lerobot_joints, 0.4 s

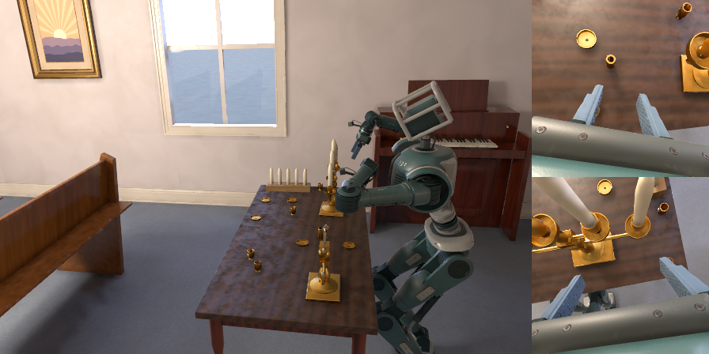R joints 74 109 -44 133 -76 87 29, 308 -397 281, 41 0 -91, 1 -100 0, 110. L joints 89 25 -83 135 -115 97 92, 352 28 179, 48 -13 -87, -26 -97 0, 50. Torso joints 295. Base. Camera 358 1755 930, 18 -92 -34, -98 -18 -3
{"right_j1.pos": 73.8, "right_j2.pos": 108.8, "right_j3.pos": -43.5, "right_j4.pos": 133.4, "right_j5.pos": -76.1, "right_j6.pos": 86.9, "right_j7.pos": 28.9, "right_grip.pos": 100, "left_j1.pos": 89.4, "left_j2.pos": 24.9, "left_j3.pos": -82.5, "left_j4.pos": 135.4, "left_j5.pos": -114.9, "left_j6.pos": 97.5, "left_j7.pos": 92.1, "left_grip.pos": 45, "t1.pos": 294.9, "forward.pos": 0.0, "left.pos": 0.0, "turn_left.pos": 0.0}

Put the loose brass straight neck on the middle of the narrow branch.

{"right_j1.pos": 73.8, "right_j2.pos": 108.8, "right_j3.pos": -43.5, "right_j4.pos": 133.4, "right_j5.pos": -76.2, "right_j6.pos": 86.9, "right_j7.pos": 28.9, "right_grip.pos": 100, "left_j1.pos": 84.4, "left_j2.pos": 27.5, "left_j3.pos": -87.8, "left_j4.pos": 127.8, "left_j5.pos": -123.5, "left_j6.pos": 89.9, "left_j7.pos": 84.3, "left_grip.pos": 39, "t1.pos": 294.9, "forward.pos": 0.1, "left.pos": -0.2, "turn_left.pos": 0.0}
